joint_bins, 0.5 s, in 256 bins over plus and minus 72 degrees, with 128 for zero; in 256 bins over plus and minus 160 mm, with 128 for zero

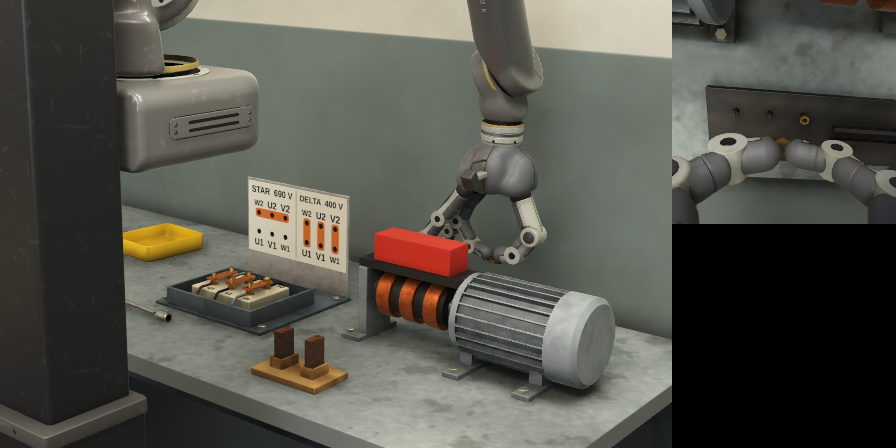R joints 26 62 23 89 -43 41 -90, 648 -83 104, 1 4 -100, -4 100 4, 3, tips 0 -15 158, 30 111 168, 0 11 161, -30 101 174. Torso joints 942. Base. Camera -714 -910 573, 74 62 -26, 64 -77 1

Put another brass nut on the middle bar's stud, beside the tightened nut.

127 109 138 155 119 126 105 1 128 128 128 128 128 128 128 128 128 128 128 128 128 128 128 128
